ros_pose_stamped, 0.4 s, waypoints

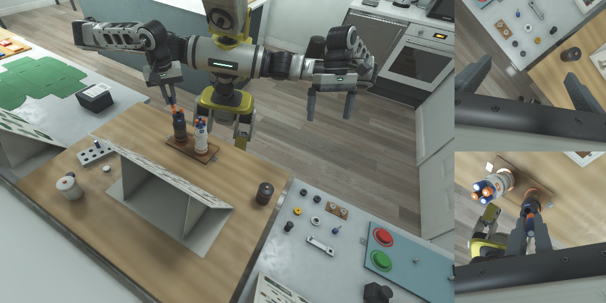R 327 -134 250, -4 10 -99, 42 -90 -11, 13. L 337 373 304, 45 16 -88, 34 -94 0, 110. Base. Camera 901 140 704, -65 -7 -75, -19 98 7
right_pose: {position: {x: 0.3266, y: -0.1340, z: 0.2498}, orientation: {x: -0.975, y: -0.215, z: 0.009, w: 0.052}}
right_gripper: {position: 0.0126}
left_pose: {position: {x: 0.3371, y: 0.3734, z: 0.3035}, orientation: {x: -0.954, y: -0.170, z: -0.244, w: 0.042}}
left_gripper: {position: 0.1100}
base: {forward: 0.0000, left: 0.0000, turn_left: 0.000}

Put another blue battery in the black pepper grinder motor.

right_pose: {position: {x: 0.3106, y: -0.1246, z: 0.2327}, orientation: {x: -0.974, y: -0.218, z: 0.010, w: 0.058}}
right_gripper: {position: 0.0076}
left_pose: {position: {x: 0.3372, y: 0.3729, z: 0.3035}, orientation: {x: -0.954, y: -0.170, z: -0.244, w: 0.042}}
base: {forward: 0.0000, left: -0.0001, turn_left: 0.000}
